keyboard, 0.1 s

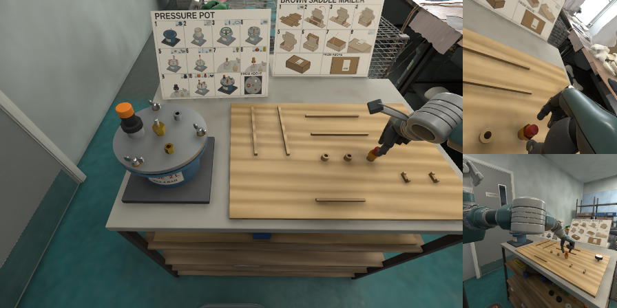R 424 467 395, 0 100 0, 51 0 86, 22, tips 15 21 124, 15 72 125, 7 44 74, -10 40 66, -22 39 60. Base. Head 0 52. Camera 540, 0 79 62, 100 0 0

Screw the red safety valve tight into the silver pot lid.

> f8
